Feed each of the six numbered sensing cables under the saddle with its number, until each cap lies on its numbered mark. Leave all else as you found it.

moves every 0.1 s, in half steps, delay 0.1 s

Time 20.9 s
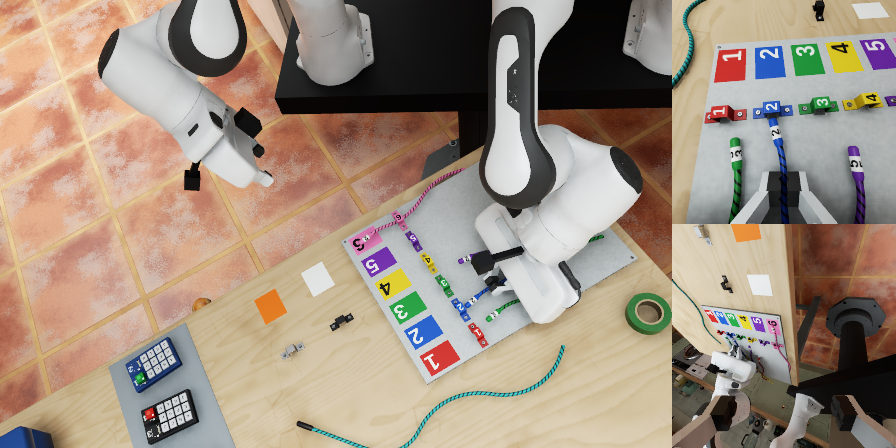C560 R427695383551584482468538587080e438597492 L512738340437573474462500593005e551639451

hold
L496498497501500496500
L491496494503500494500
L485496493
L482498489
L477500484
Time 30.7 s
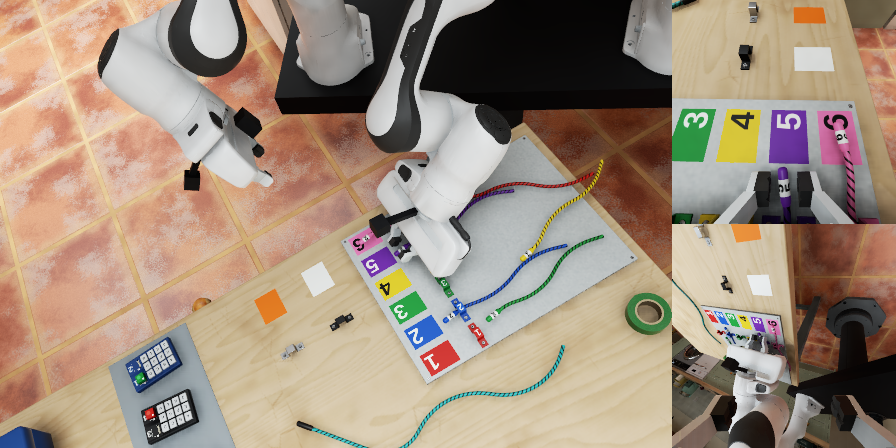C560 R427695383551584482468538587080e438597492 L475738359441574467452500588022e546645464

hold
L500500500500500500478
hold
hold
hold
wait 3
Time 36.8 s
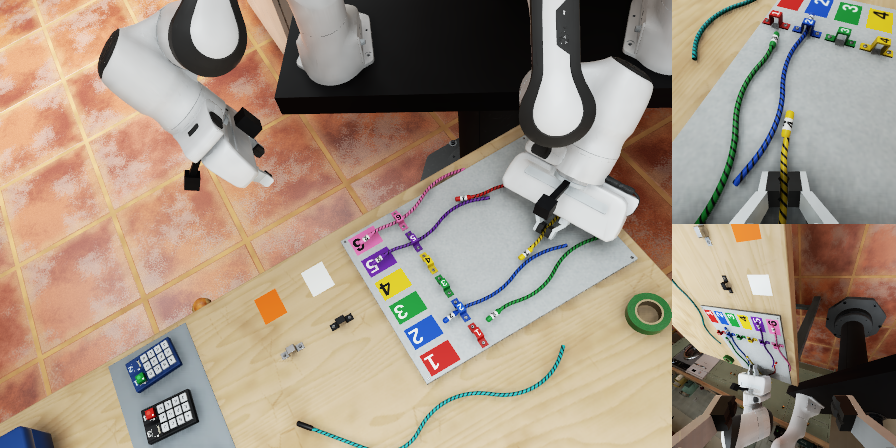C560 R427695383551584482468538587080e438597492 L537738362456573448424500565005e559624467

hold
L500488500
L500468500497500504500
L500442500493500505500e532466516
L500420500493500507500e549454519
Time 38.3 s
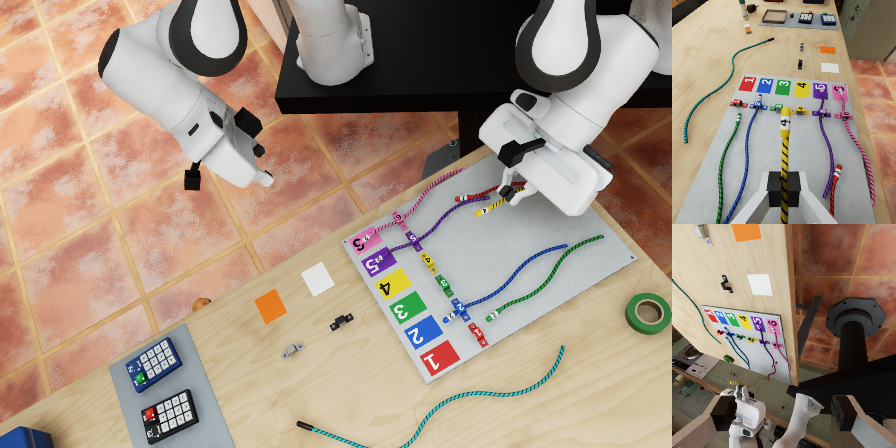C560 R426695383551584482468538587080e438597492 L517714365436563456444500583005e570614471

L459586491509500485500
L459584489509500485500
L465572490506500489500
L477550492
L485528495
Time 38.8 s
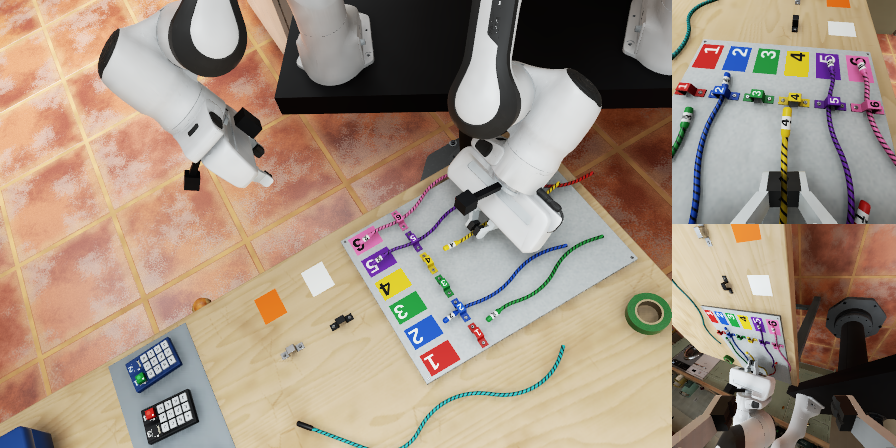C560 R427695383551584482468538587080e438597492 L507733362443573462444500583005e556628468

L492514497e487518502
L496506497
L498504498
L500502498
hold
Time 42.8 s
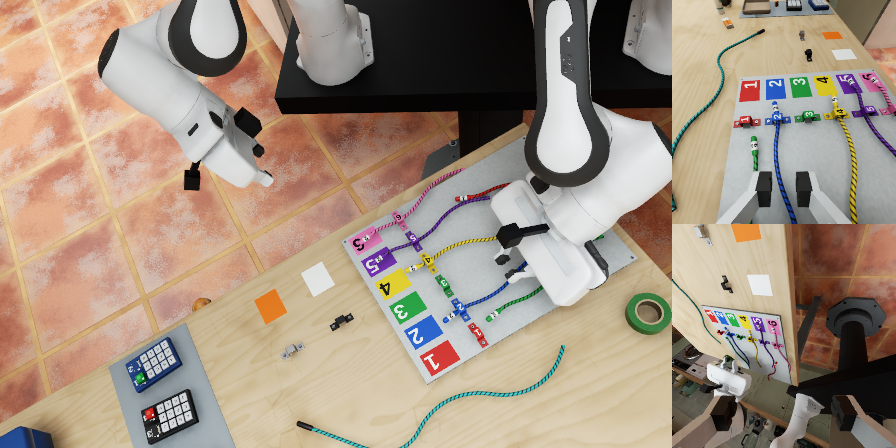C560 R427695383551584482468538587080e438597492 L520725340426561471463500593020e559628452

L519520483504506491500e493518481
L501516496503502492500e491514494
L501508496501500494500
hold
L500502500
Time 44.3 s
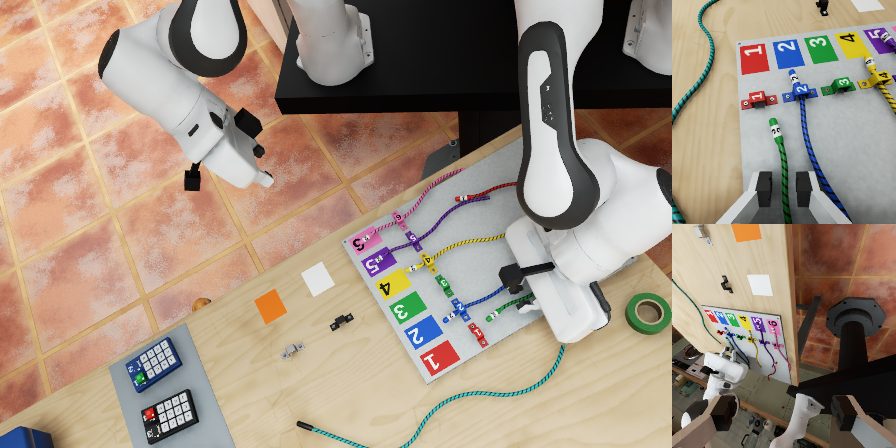C560 R427695383551584482468538587080e438597492 L521737333435573480471500596020e554639444

L500508500
hold
hold
L500500500500500500480
hold
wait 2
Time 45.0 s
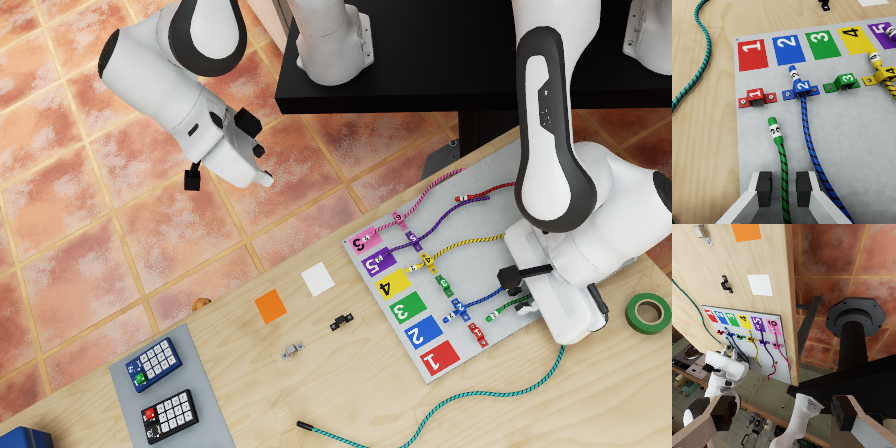C560 R427695383551584482468538587080e438597491 L521738333435573480471500596007e554640444

hold
hold
L500496500
L500476500499500504500e503490509
L500450500499500506500
L500422500499500508500
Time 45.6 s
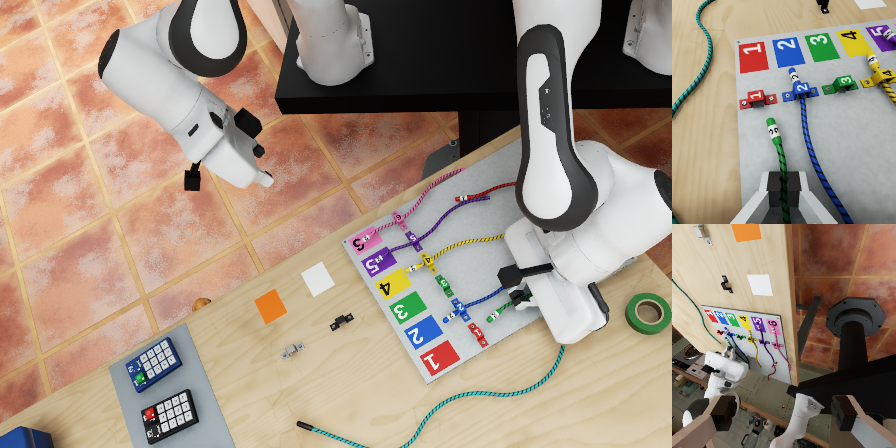C560 R427695383551584482468538587080e438597491 L521735333433572480471500596005e555637445

L500406502498500510500e531446522
L503400509496500511500e534442528
L500404520496498511500e540440536
L501426549496496511500e546436549
L500454579498494510500e552434560
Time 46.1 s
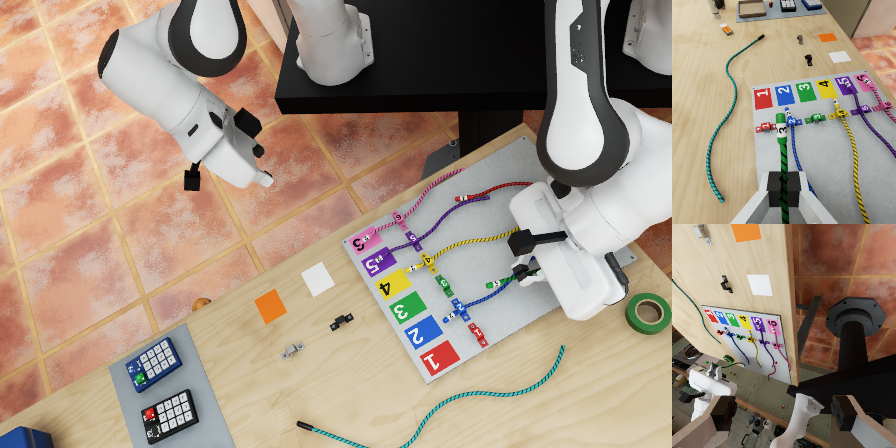C560 R427695383551584482468538587080e438597491 L522709336427564476469500595005e565620454

L499480597499492508500e558440561
L499500597499492504500e556452553
L489534573503494496500e514486535
L476562540506496491500e466522518
L467582504504500487500e429554501
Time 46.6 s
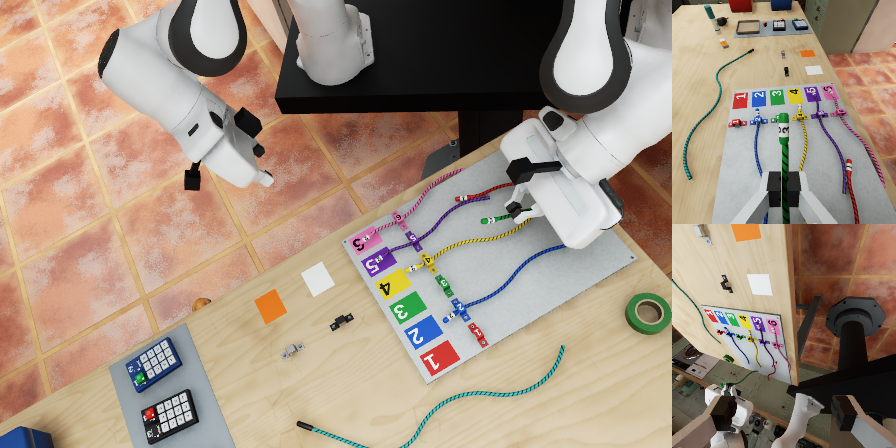C560 R427695383551584482468538587080e438597492 L520710358427562471463500593005e572613466

R500500500 L465588480505500483500e417572485
L465592469507500483500e423580478
L466586472505500485500e435578476
L473564479502500490500e457560480
L480540486e476538488
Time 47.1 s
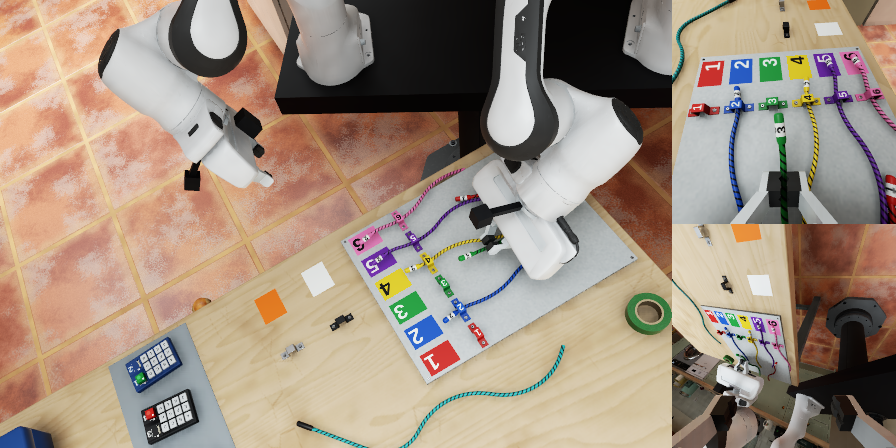C560 R427695383551584482468538587080e438597492 L511731353436572475463500593005e555630462

L489520492
L492510497
hold
hold
L500500500
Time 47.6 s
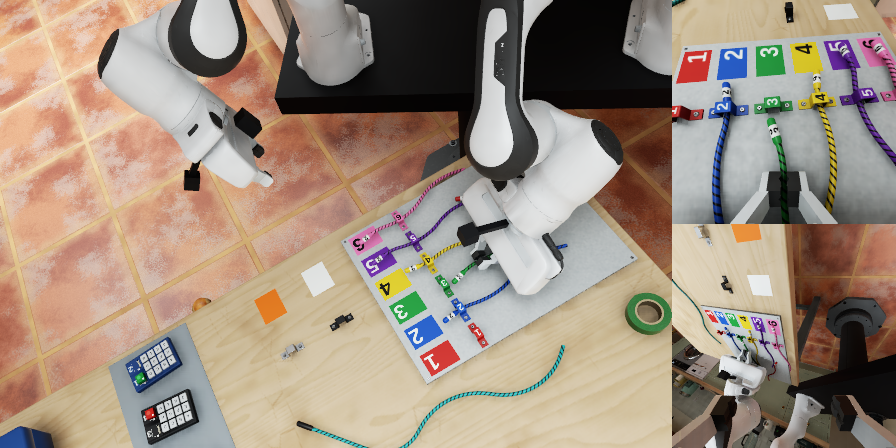C560 R426695383551584482468538587080e438597491 L508737351437573475463500593005e552636460

hold
hold
hold
L491500496500502500500
L481498495
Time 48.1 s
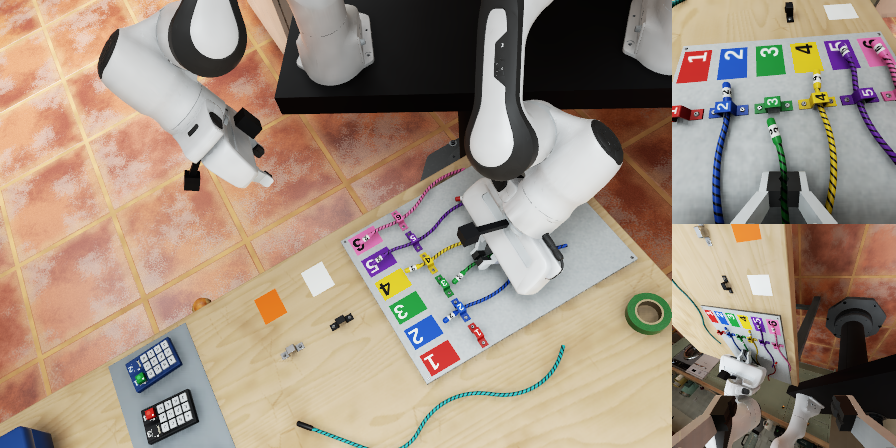C560 R427695383551584482468538587080e438597491 L508737351437573475463500593005e552636460

R500500500 L477500492500502500500
L478500488
L475502481
L471502479
L471502479500500500500
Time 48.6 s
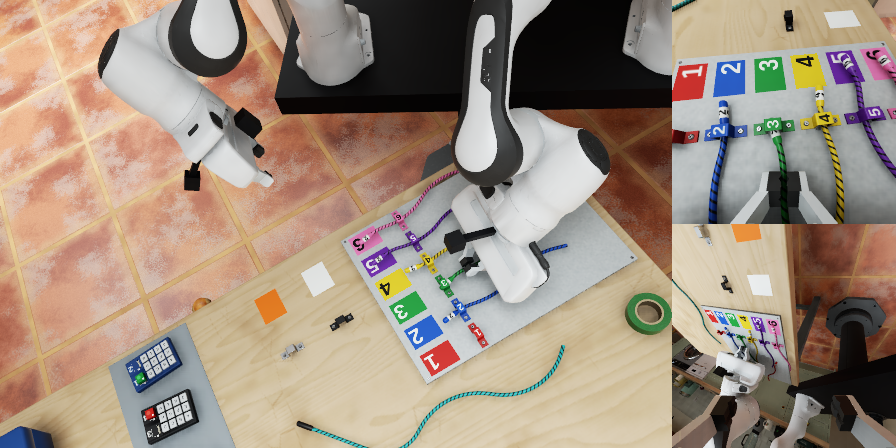C560 R427695383551584482468538587080e438597492 L501737348437573476464500593005e550640457

L477500482500500500510e489522492
L488500488
L494500497
hold
hold
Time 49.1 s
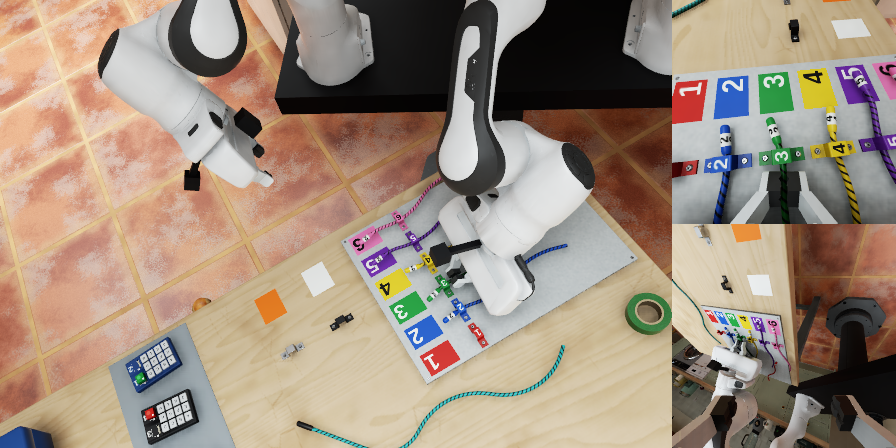C560 R427695383551584482468538587080e438597492 L497738344437574476464500593009e548643455

hold
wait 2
L502480500500498500500
L500462498500496500507
L487466492500486500500
L477490484500476498500
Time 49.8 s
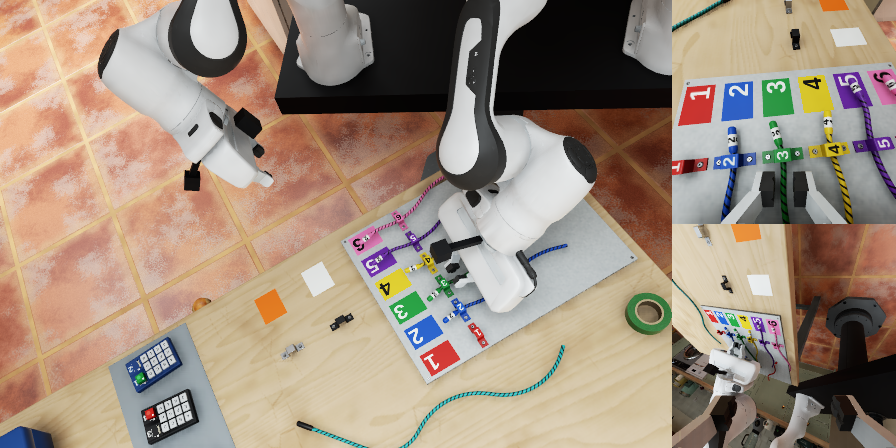C560 R427695383551584482468538587080e438597491 L497733344437573475463500593015e549640456

L469500482500472498500e482532509
L469502480500472500500e481536507
L469510480500476500500e482538501
L473520481500480500500
L484526487498488500500
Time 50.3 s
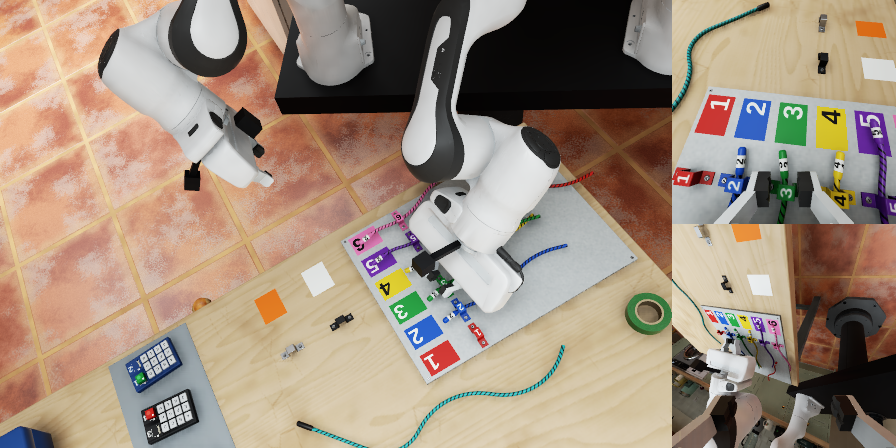C560 R427695383551584482468538587080e438597491 L489733338446575461440499580022e545650457

L495526495498496500500
L500520500
L500510500
L500502500
hold
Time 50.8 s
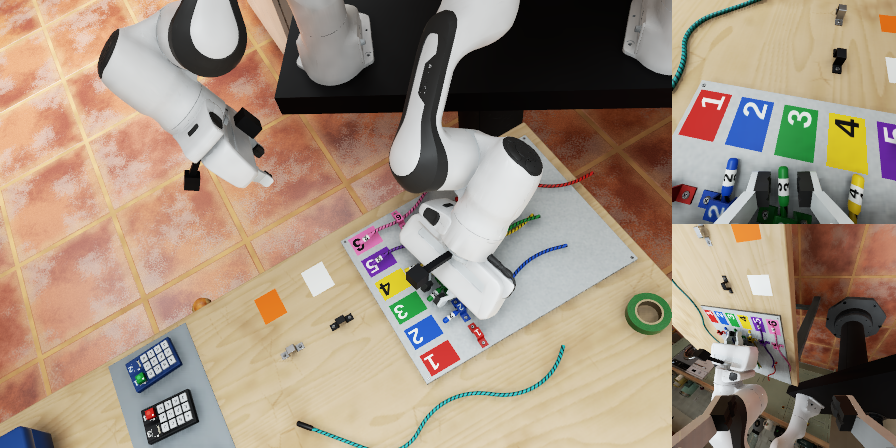C560 R427695383551584482468538587080e438597492 L488738337448574458437500578022e544653456

hold
L500500500500500500478
hold
hold
hold
hold
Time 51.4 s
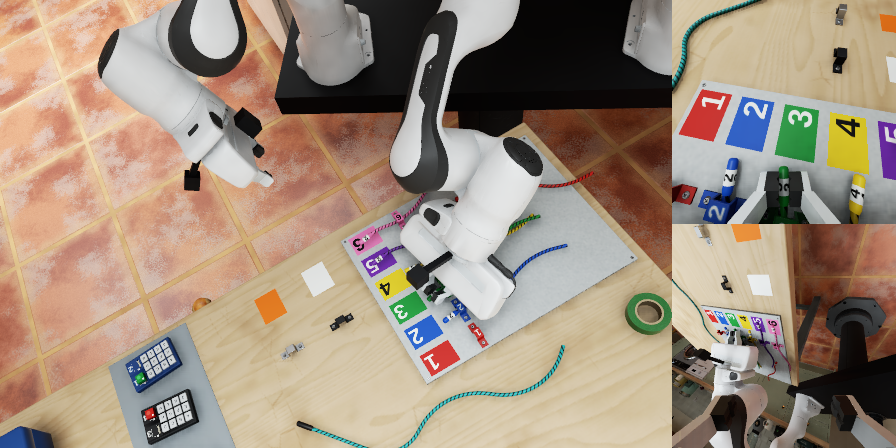C560 R427695383551584482468538587080e438597491 L488738337448574458437500578007e544653456

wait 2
L494496499500502500500
L487494496500506498500
L477494492500510498500
L469498490502514498500
L466500488502516498500
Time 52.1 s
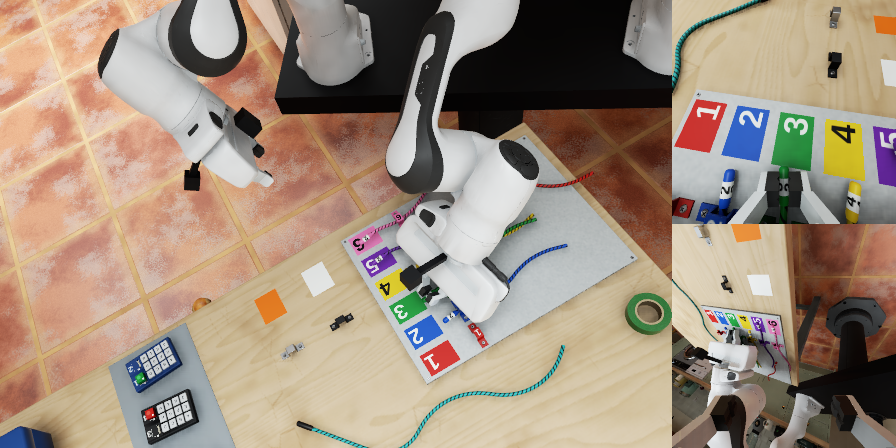C560 R427695383551584482468538587080e438597492 L485737336447575461441500581007e544653455

L466500488502518498500e500522480
L469502490500516498500
L477506494500510500512
L489504496
L498500498500502500500
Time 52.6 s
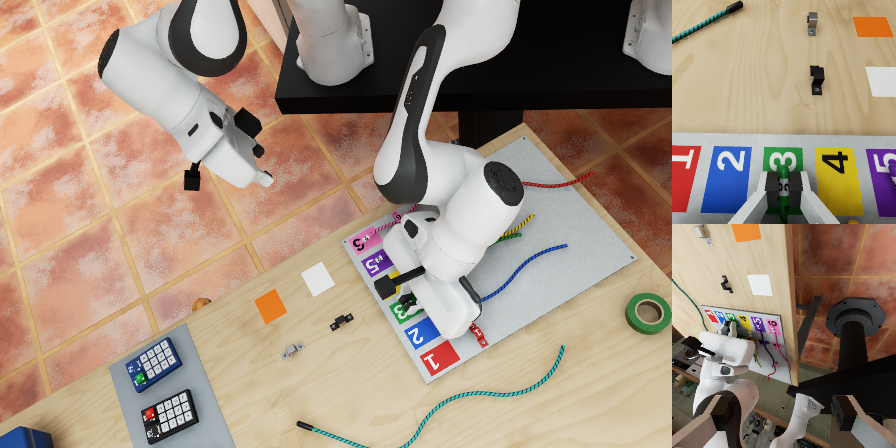C560 R427695383551584482468538587080e438597492 L476738334444577469452500588007e544659449

hold
hold
hold
hold
hold
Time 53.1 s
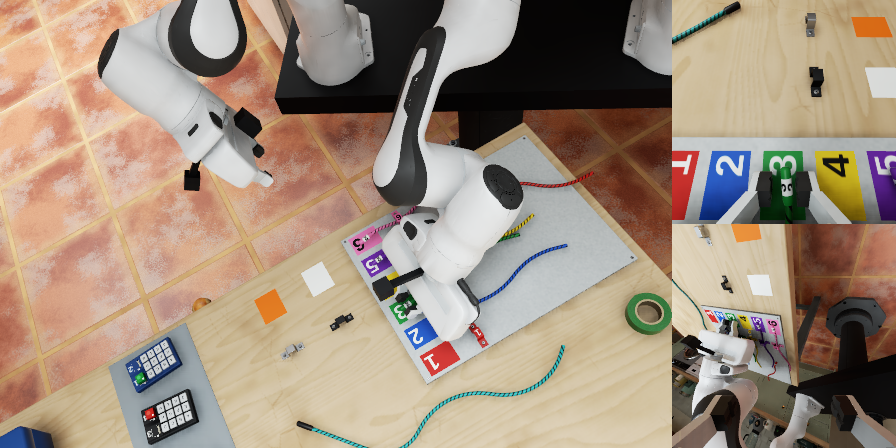C560 R427695383551584482468538587080e438597491 L476738333443577470453500588019e544659449

L502478502497500504505
L505454505497500508500
L514438513493502515500
L528444523490502521500e515438529
L546464547491504517500e519432542
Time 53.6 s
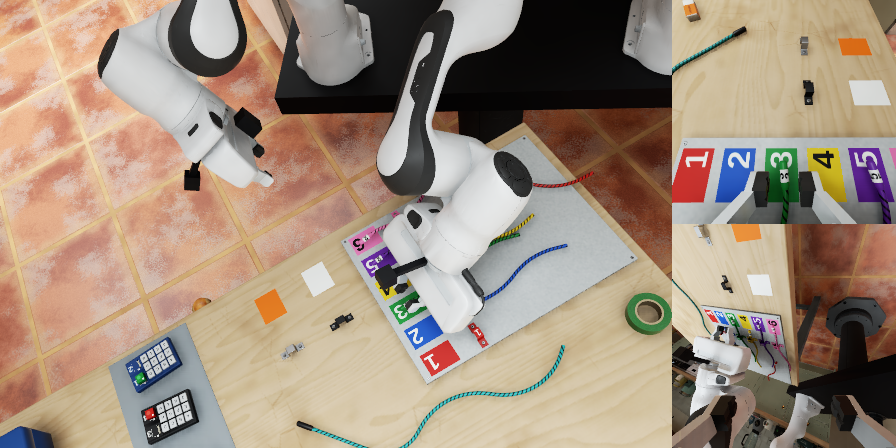C560 R427695383551584482468538587080e438597491 L478729335438572468454500589024e546651451

L559488567496508509500e526428545
L568500575499510504500e531430542
L570500575500510502500e536432539
L567500579502510502500e542436536
L569502577502510502500e545438530
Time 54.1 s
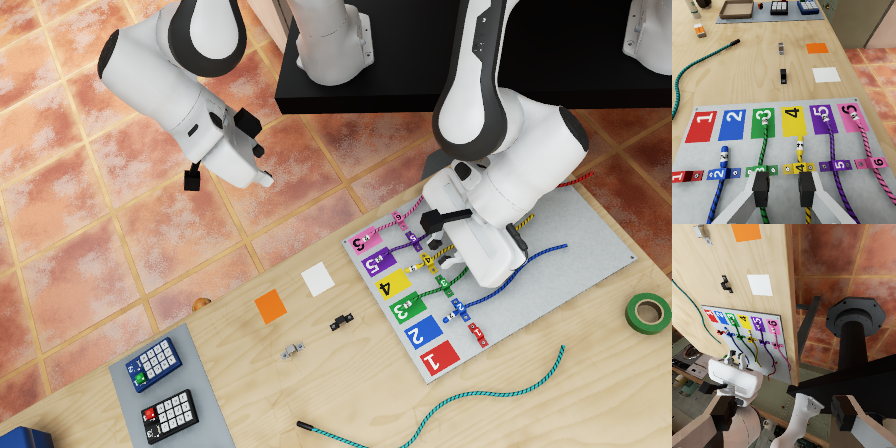C560 R427695383551584482468538587080e438597491 L494724352429563469460501592024e553632463

L569502577500512502500e550440525
L569502577500512502500e557440520
L569502577502510502500e565442514
L569502577502510502500e570444508
L565506577502510500500e571450503
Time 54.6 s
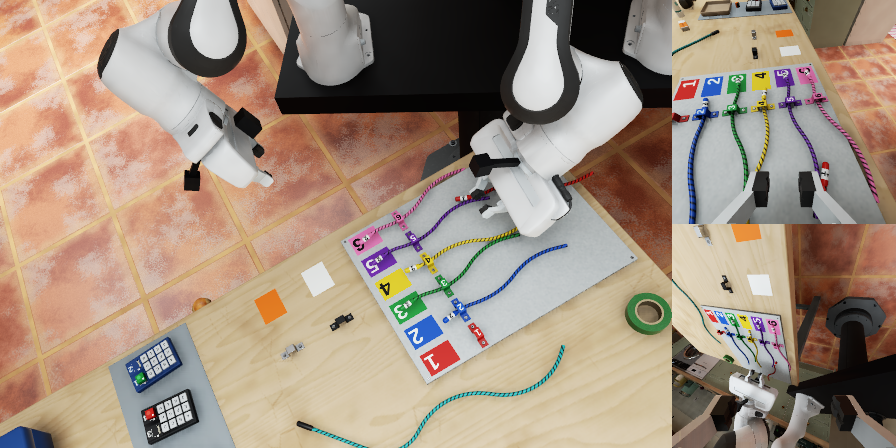C560 R427695383551584482468538587080e438597491 L513724373424560475469501595024e568616469

L558514571503510496500e563460497
L537520545503508492500
L513522519504504489500
L501518506504502491500
L500510502
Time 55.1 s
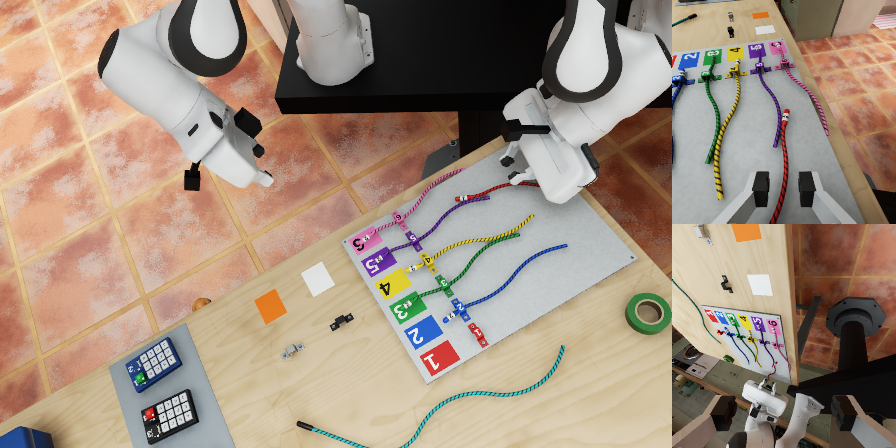C560 R426695383551584482468538587080e438597491 L524729388426564481476501597024e579608470

L500504500502500498500
hold
hold
hold
L488508498501494496500
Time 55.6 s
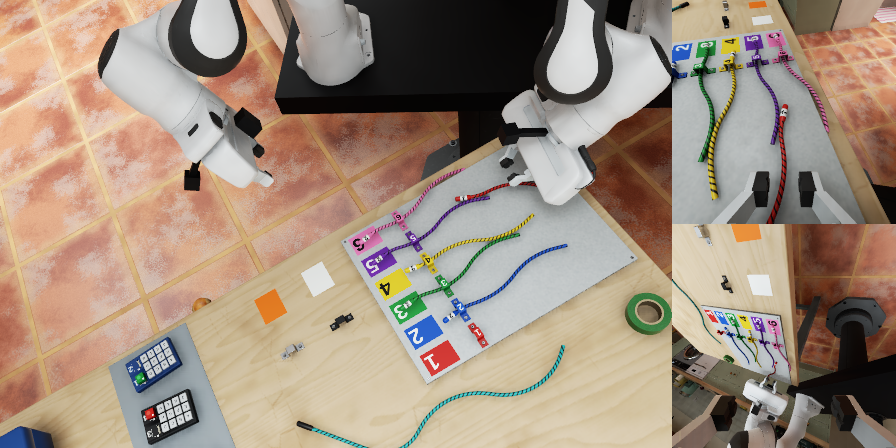C560 R427695383551584482468538587080e438597492 L524729388427565482476500597024e578609470

L477518494502490490500
L467524492502488486500
L467526490502486488500
L475528493501488492500
L486526498501494496500e465530512
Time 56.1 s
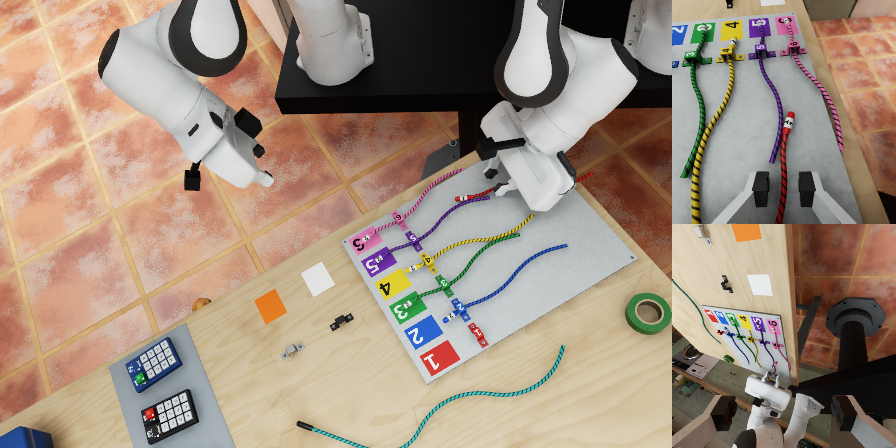C560 R427695383551584482468538587080e438597491 L517735386435572477466500594024e569615474

L496518497500498498500
L498508500
hold
hold
hold
L500500500500500500476
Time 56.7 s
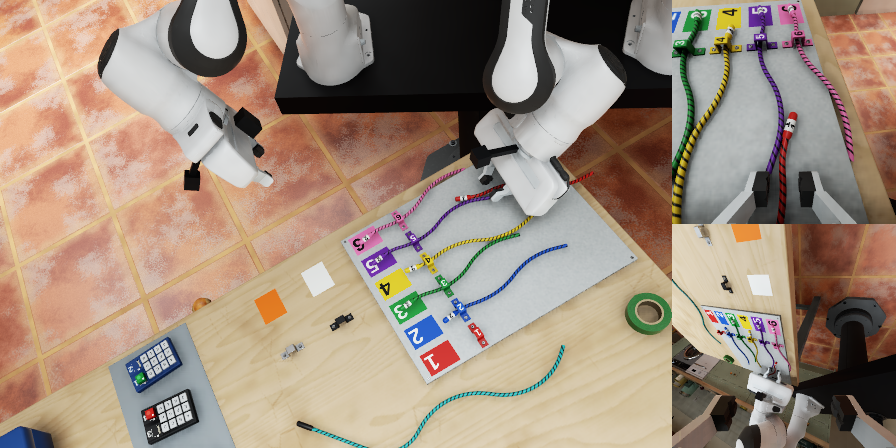C560 R427695383551584482468538587080e438597492 L516738386436573476464500593024e564619475

hold
hold
hold
hold
hold
L500488500500500502500
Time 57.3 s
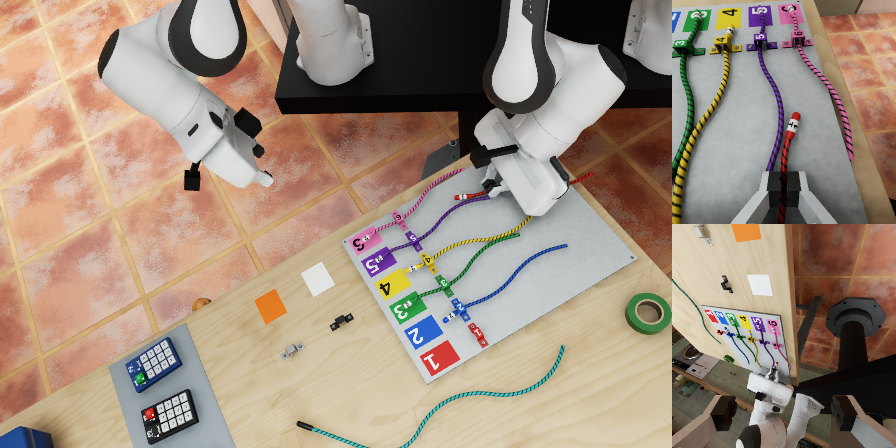C560 R427695383551584482468538587080e438597491 L516738386436573476464500593004e564619475

L500464500499500504500
L500434500497500508500
L500408500496500509500e586440487
L503400492496500511500e602438474
L507400481496498513500e616444452
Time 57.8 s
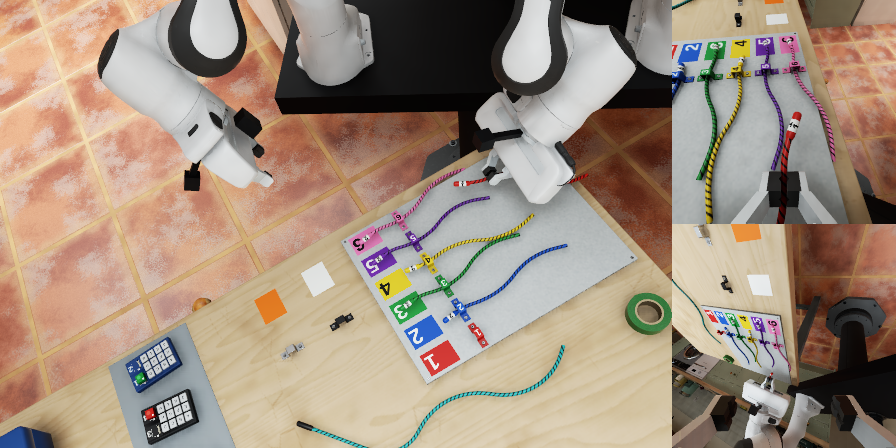C560 R427695383551584482468538587080e438597491 L516725386433569474464500593004e576610474

L518422456496494511500e593464448
L529452430499490508500e536488470
L534476411499488506500e479508494
L540490403497488504500e447520503
L542498400497488504500e436528497
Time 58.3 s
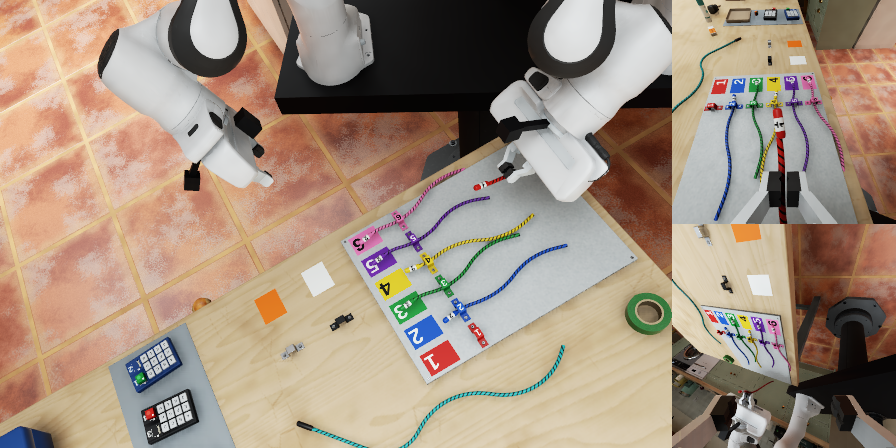C560 R426695383551584482468538587080e438597491 L522707372429563468459499591004e592602465

L542500400497488504500e436532484
L542500400497486504500e441534475
L542500402498486502500e447536466
L531512408498488500500e444544461
L513534417501490496500e434558458
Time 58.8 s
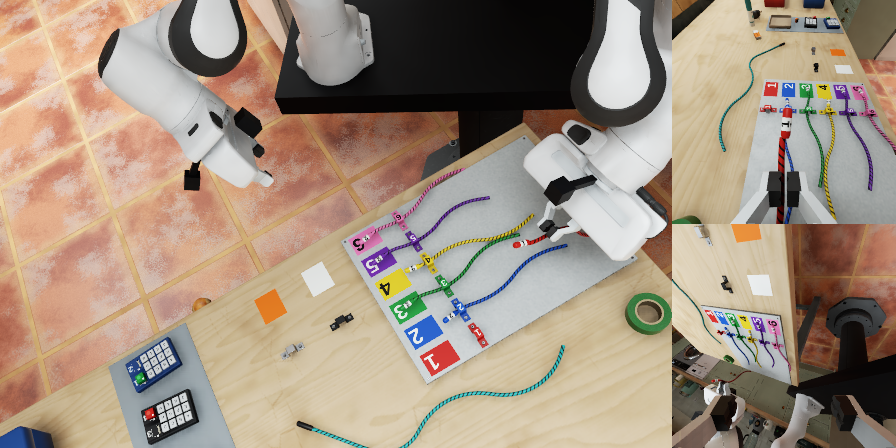C560 R427695383551584482468538587080e438597492 L535707342432560459448499585004e573614457

L491562439504494491500e432568461
L469582468506496487500e434572470
L456592486509498485500e439574477
L451594491509500483500e445576480
L459580489506500487500e459566480
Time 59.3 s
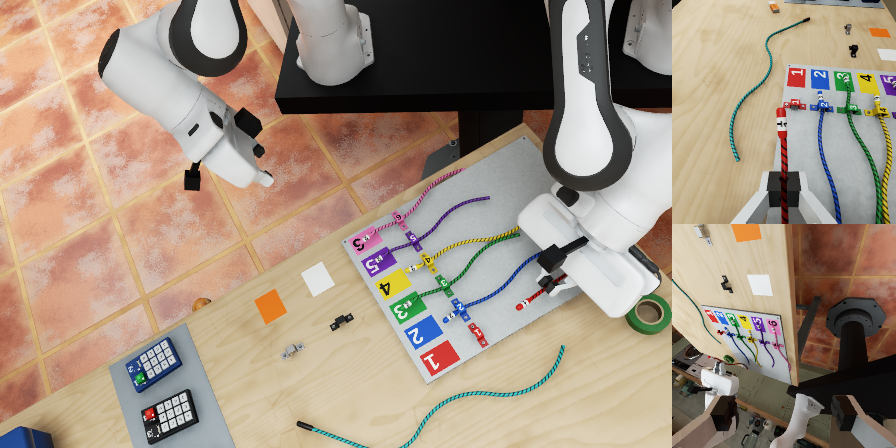C560 R427695383551584482468538587080e438597492 L530723331439568460444499583005e559629450

L469556490e474548485
L481532495500500498500
L491518496
L494508499
L498504500
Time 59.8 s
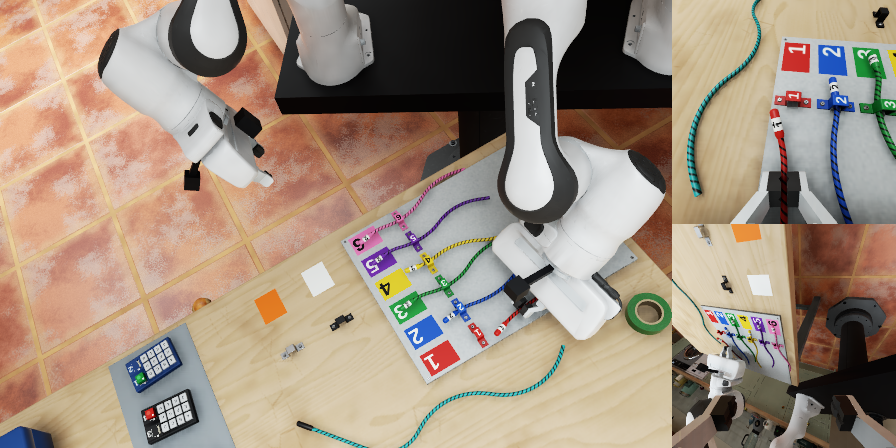C560 R427695383551584482468538587080e438597492 L522737329444573462445500583005e552640446

hold
hold
hold
hold
hold
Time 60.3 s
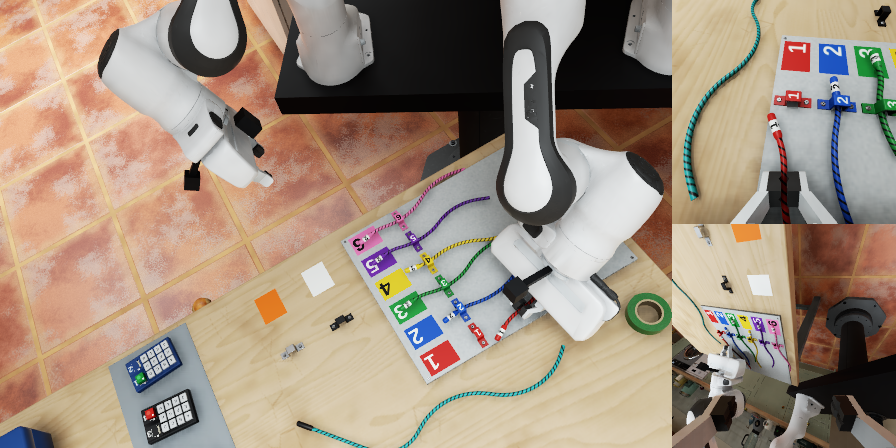C560 R427695383551584482468538587080e438597492 L522737328444573462445500583005e552641446

hold
hold
hold
hold
hold
L498500500500504500500
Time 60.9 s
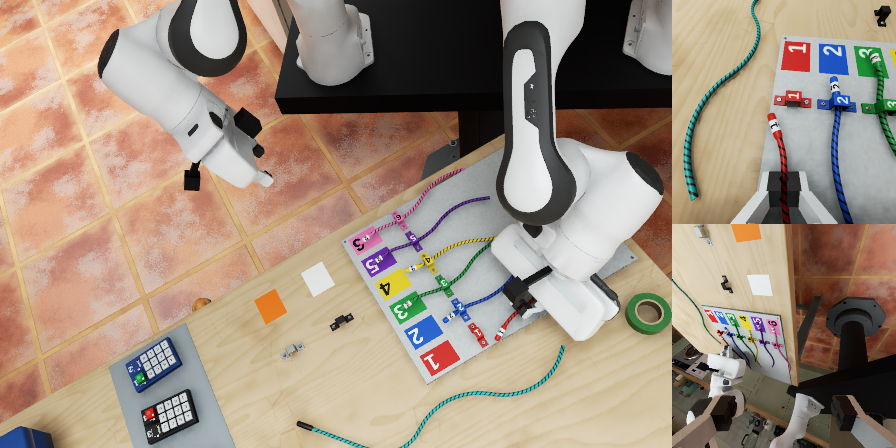C560 R427695383551584482468538587080e438597492 L522737328444573462445500583005e552641446

L498500500500508500500
L498500500500510500500
L498500502500512500500
L498500500500512500500
L498498500502512500500
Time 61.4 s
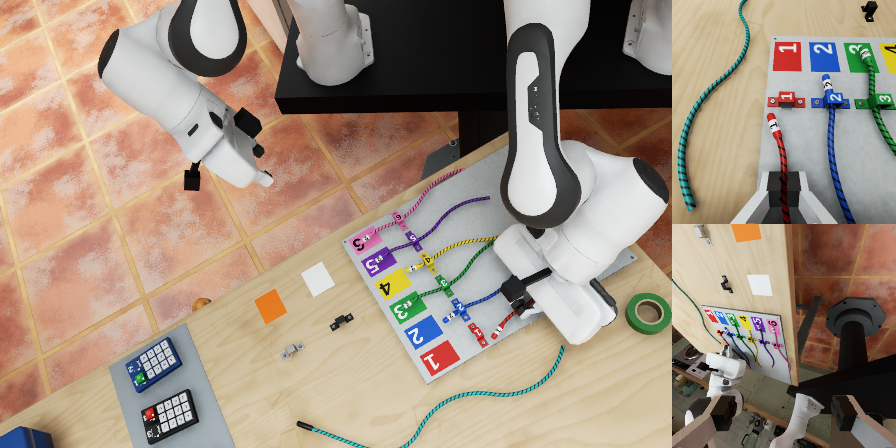C560 R427695383551584482468538587080e438597492 L522738329440573468453501588005e553640444

L496498501502512500500
L498500502500512500500
L498500500500510500500
L498500500500510500500
L498500502500512500500
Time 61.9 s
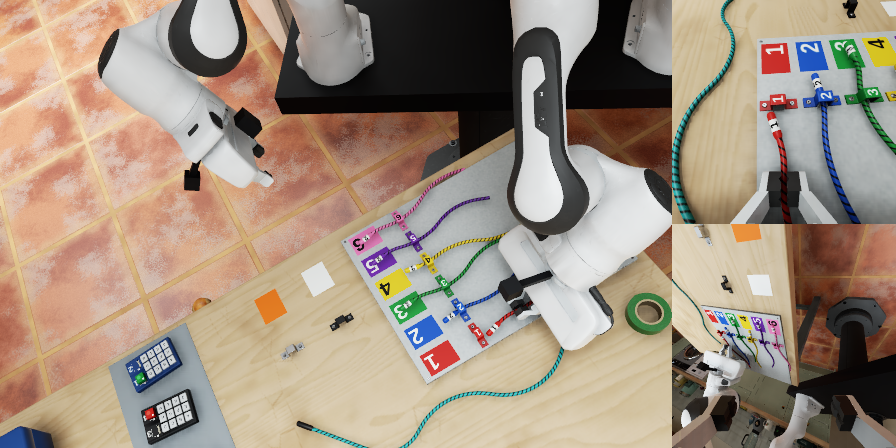C560 R427695383551584482468538587080e438597492 L521737329438574474462500592005e554640443

L498500500500512500500e499506494
L498498498500510500500
L498500500500508500500
L500500500
L500500500500502500500
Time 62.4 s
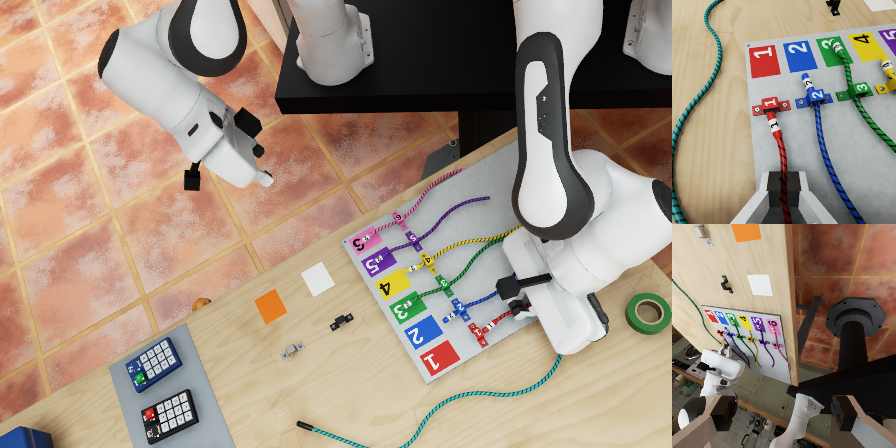C560 R427695383551584482468538587080e438597491 L520737329435574480471500596005e554641441

hold
L500500500
hold
hold
L492504497
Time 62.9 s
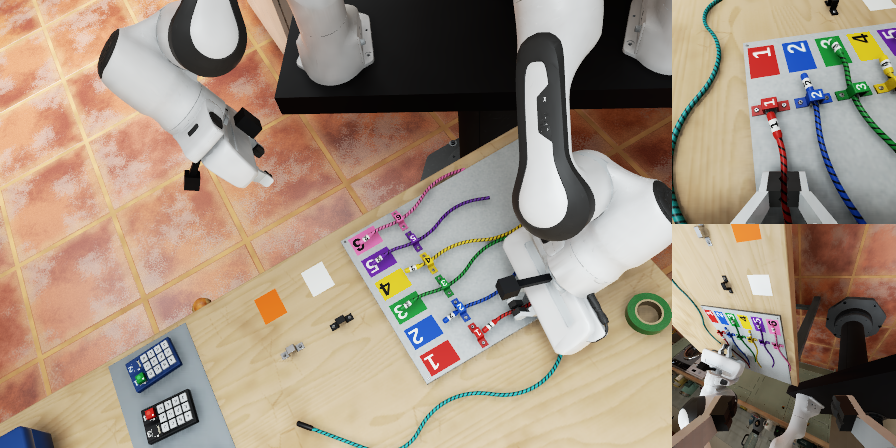C560 R427695383551584482468538587080e438597491 L520737329435574480471500596005e554641441

L485506493
L481506491
L478502486
L475500481
L471500479
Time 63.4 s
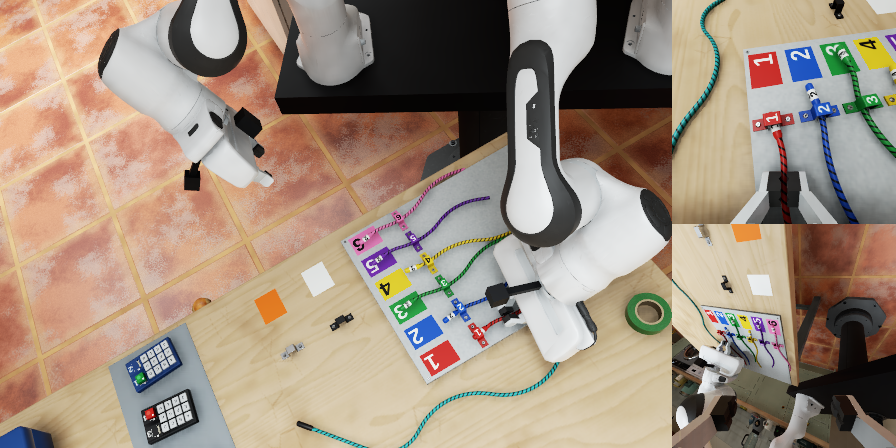C560 R427695383551584482468538587080e438597492 L515738325435574481471500596005e554645439

L471500481
L472500485500500502510
L483500491e494514497
hold
hold
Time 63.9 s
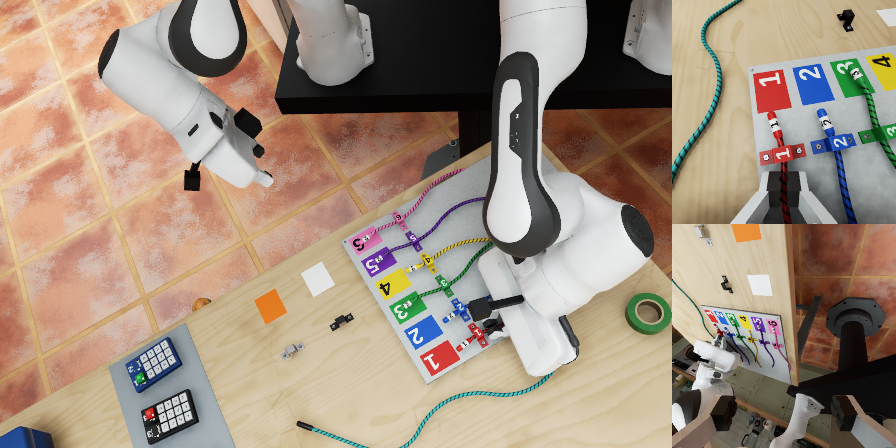C560 R427695383551584482468538587080e438597492 L509738322435574481471500596013e553648436

hold
hold
hold
hold
L502478500
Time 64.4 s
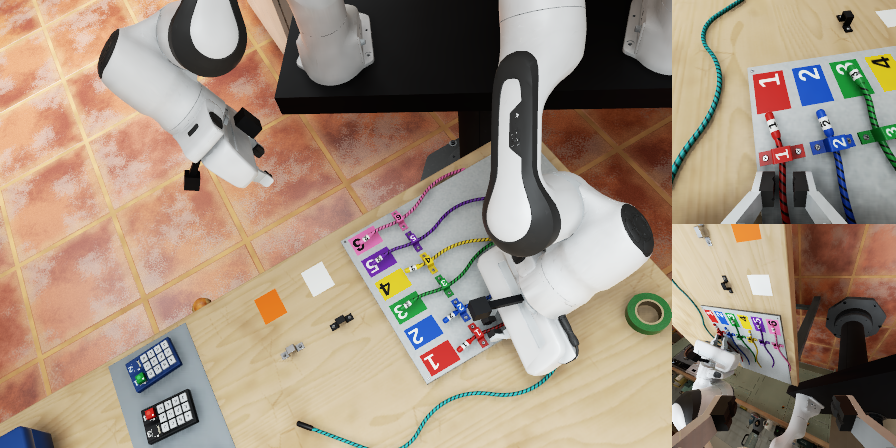C560 R427695383551584482468538587080e438597491 L509738322435573481471500596015e553649437

L500458498500496500507
L488462490500486500500
L470488486500476498500
L462500483500470498500e479528515
L465502481500470498500e479534513
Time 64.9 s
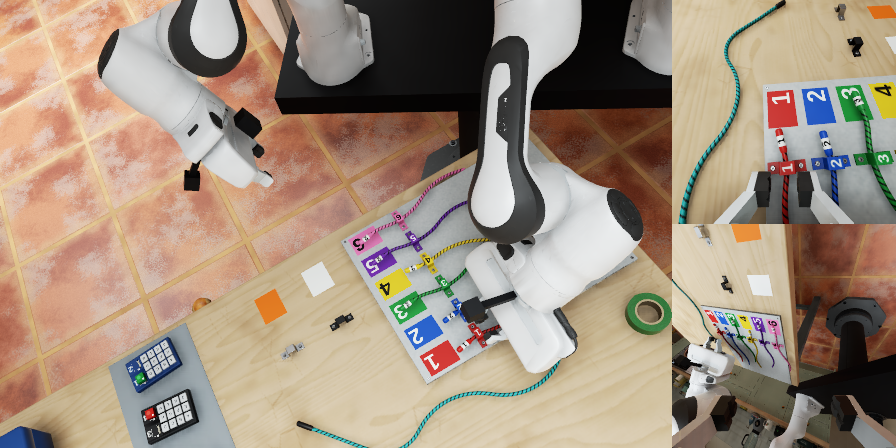C560 R427695383551584482468538587080e438597492 L506732320438574473459499591022e552646439

L467510478498472500500
L469516480498476500500
L480526488500486500500
L491530494
L500522498
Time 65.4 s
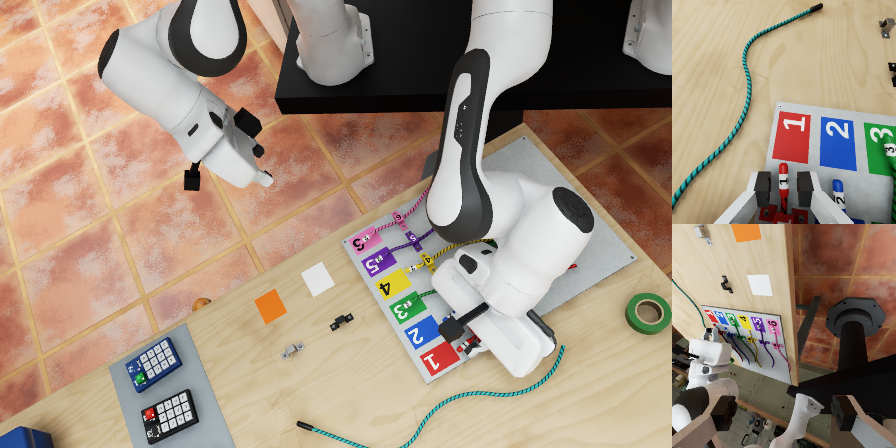C560 R427695383551584482468538587080e438597491 L498736315446575461441499581022e548656440

R500500500 L500510500
L500502500
hold
hold
L500500500500500500478
hold
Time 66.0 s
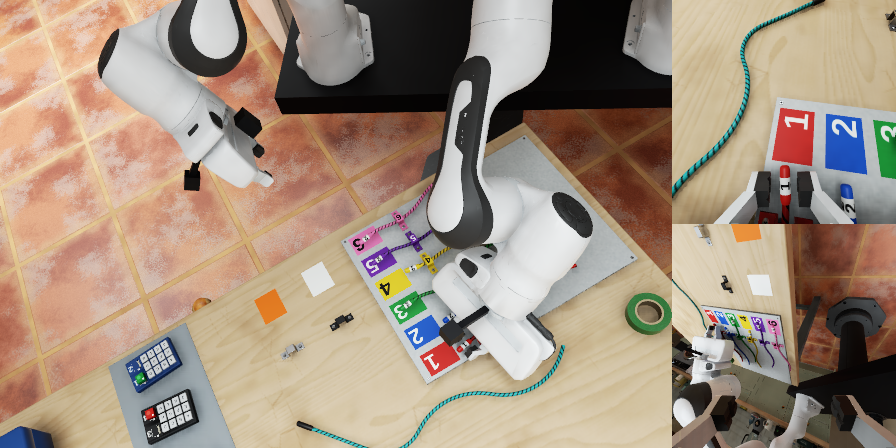C560 R427695383551584482468538587080e438597491 L498738315445574461442500581022e548658439

hold
hold
hold
hold
L498500500
L490496498500504498500
